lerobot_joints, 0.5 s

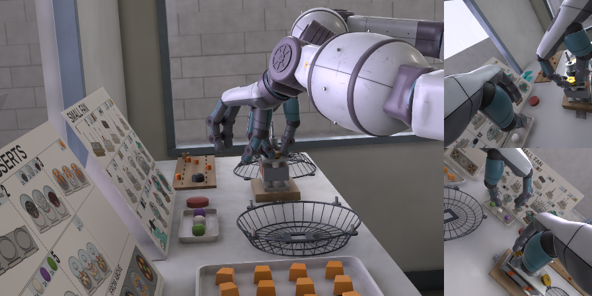R joints 136 44 -96 127 61 -72 72, 658 -29 114, -1 1 -100, 95 30 0, 12, tips 20 41 153, 30 72 154, 6 76 155. L joints 116 59 -76 120 66 -43 26, 743 97 146, 25 -24 -94, -69 64 -35, 40, tips 22 -28 153, 30 -88 154, 6 -88 154. Torso joints 276. Base. Camera 708 1263 386, 5 -98 -20, -100 -4 -5
{"right_j1.pos": 135.6, "right_j2.pos": 44.0, "right_j3.pos": -95.8, "right_j4.pos": 127.1, "right_j5.pos": 61.3, "right_j6.pos": -72.1, "right_j7.pos": 71.7, "right_grip.pos": 10, "right_thumb_x.pos": 19.5, "right_thumb_y.pos": 41.2, "right_thumb_z.pos": 153.2, "right_index_x.pos": 30.0, "right_index_y.pos": 71.8, "right_index_z.pos": 154.5, "right_middle_x.pos": 5.6, "right_middle_y.pos": 75.8, "right_middle_z.pos": 155.0, "left_j1.pos": 116.0, "left_j2.pos": 58.7, "left_j3.pos": -76.2, "left_j4.pos": 119.8, "left_j5.pos": 66.5, "left_j6.pos": -43.1, "left_j7.pos": 25.6, "left_grip.pos": 34, "left_thumb_x.pos": 21.6, "left_thumb_y.pos": -27.7, "left_thumb_z.pos": 153.3, "left_index_x.pos": 29.6, "left_index_y.pos": -88.3, "left_index_z.pos": 154.4, "left_middle_x.pos": 6.1, "left_middle_y.pos": -88.4, "left_middle_z.pos": 154.3, "t1.pos": 276.1, "forward.pos": 0.0, "left.pos": 0.0, "turn_left.pos": 0.0}

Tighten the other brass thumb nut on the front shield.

{"right_j1.pos": 136.3, "right_j2.pos": 36.5, "right_j3.pos": -96.3, "right_j4.pos": 126.3, "right_j5.pos": 60.0, "right_j6.pos": -93.2, "right_j7.pos": 102.7, "right_grip.pos": 0, "right_thumb_x.pos": 26.1, "right_thumb_y.pos": 73.0, "right_thumb_z.pos": 141.2, "right_index_x.pos": 29.2, "right_index_y.pos": 54.7, "right_index_z.pos": 147.3, "right_middle_x.pos": 6.7, "right_middle_y.pos": 63.3, "right_middle_z.pos": 149.3, "left_j1.pos": 116.0, "left_j2.pos": 58.5, "left_j3.pos": -76.2, "left_j4.pos": 119.9, "left_j5.pos": 66.2, "left_j6.pos": -43.2, "left_j7.pos": 25.9, "left_grip.pos": 33, "left_thumb_x.pos": 21.8, "left_thumb_y.pos": -27.7, "left_thumb_z.pos": 153.3, "left_index_x.pos": 29.6, "left_index_y.pos": -87.6, "left_index_z.pos": 154.0, "left_middle_x.pos": 6.1, "left_middle_y.pos": -87.6, "left_middle_z.pos": 154.5, "t1.pos": 277.5, "forward.pos": 0.1, "left.pos": -0.1, "turn_left.pos": 0.0}
